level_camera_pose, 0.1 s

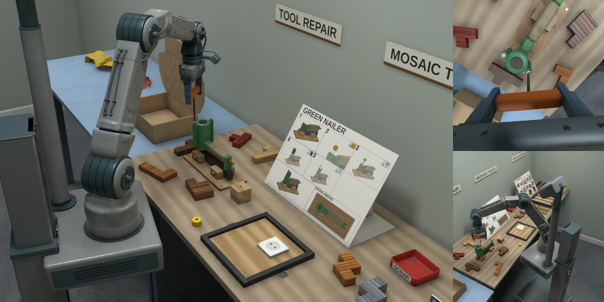R -112 711 1714, 0 100 -1, -32 0 -95, 83. Base. Camera 980, 0 48 88, 100 0 0
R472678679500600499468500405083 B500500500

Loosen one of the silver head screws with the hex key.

R472677678501600499429500430073
